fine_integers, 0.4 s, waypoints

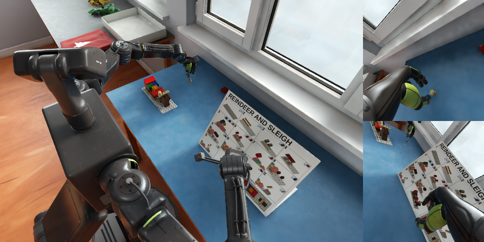R 381 -243 145, 0 -1 -100, 82 57 0, 22, tips 15 21 124, 15 72 125, 6 43 74, -10 40 66, -21 39 60. L 676 396 63, 0 -1 -100, -91 -41 1, 28, tips 15 -25 125, 24 -68 125, 6 -68 125, -10 -40 66, -22 -39 59. Base. Camera 32 -482 875, 36 55 -75, 82 -57 -2
38126,-24284,14491,14582,27733,-80,2194,1523,2087,12442,1502,7249,12532,648,4313,7425,-985,4024,6592,-2148,3935,5966,67582,39620,6329,26268,-17044,25,2770,1484,-2544,12461,2351,-6816,12547,608,-6812,12535,-1025,-4003,6622,-2173,-3891,5946,0,0,0

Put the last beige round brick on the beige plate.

38096,-24270,14525,14582,27735,-62,2202,1529,2162,12442,1491,7183,12526,568,4327,7413,-990,4025,6573,-2089,3946,5901,67643,39618,2806,26308,-17055,55,2772,1457,-2535,12459,2349,-6821,12546,606,-6817,12532,-1030,-3994,6623,-2147,-3888,5943,12,-1,1
